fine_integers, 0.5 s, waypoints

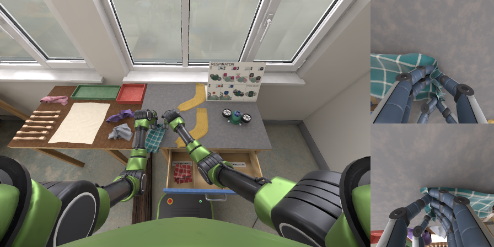R 605 150 784, 1 34 -94, -100 3 0, 0, tips 0 -8 144, 12 3 146, -12 3 147. L 605 222 778, -1 -1 -100, 98 -19 0, 0, tips 0 10 146, 12 -4 147, -12 -3 147. Base. Head 0 57. Camera 103 1 1601, 54 0 -84, 0 -100 0
60453,14985,78395,-19972,20586,3514,0,0,-844,14449,1152,341,14575,-1151,336,14670,60452,22170,77796,24240,19908,-179,0,0,972,14646,1151,-369,14659,-1151,-263,14686,0,0,0,17,9991

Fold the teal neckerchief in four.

60053,14984,79395,-20020,20629,3331,0,0,278,13936,1151,-421,14230,-1152,-605,14199,60052,22170,78396,24233,19895,-188,0,0,-1944,12964,1151,1702,13491,-1152,1828,13541,-31,-22,-1,17,9988
